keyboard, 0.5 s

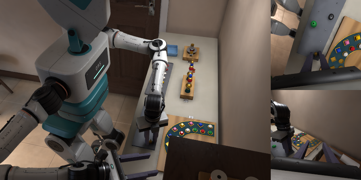R 53 809 448, 89 31 32, 34 0 -94, 60. L 70 965 654, 0 100 0, 96 0 29, 26. Base. Camera 990, 0 70 72, 100 0 0

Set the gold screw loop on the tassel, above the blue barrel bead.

L> f1 x16
